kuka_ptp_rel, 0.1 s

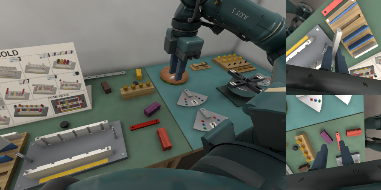R joints 100 74 -71 124 -71 112 -21, 327 -312 239, 0 0 -100, -96 27 0, 29. L joints 123 52 -120 112 -73 80 -12, 419 236 155, -1 0 -100, 91 42 -1, 9. Torso joints 392. Base. Camera 99 -44 464, 61 -39 -69, -53 -85 0

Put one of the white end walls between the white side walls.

L: PTP_REL {A1 0.21, A2 -2.11, A3 0.28, A4 0.44, A5 0.81, A6 -0.73, A7 10.29}
L: GRIP(0.0)
